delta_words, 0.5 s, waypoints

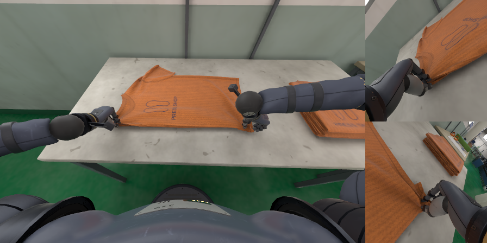R 293 464 304, 0 100 1, 95 0 32, 17, tips 12 37 124, 21 50 126, 4 86 125, -13 63 122, -27 65 109. L -304 465 319, 1 99 17, -2 17 -99, 0, tips 16 -34 124, 22 -50 125, 5 -49 126, -12 -46 121, -27 -87 110. Base. Head 0 55. Camera 492, 0 82 57, 100 0 0

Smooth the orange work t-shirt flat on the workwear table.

R right 8 down 4 open 41t503474501i501533500m500497500r500521500l500520500 L right 0t504463482i496522489m500511493r500499500l499499500 B500500500 E499500
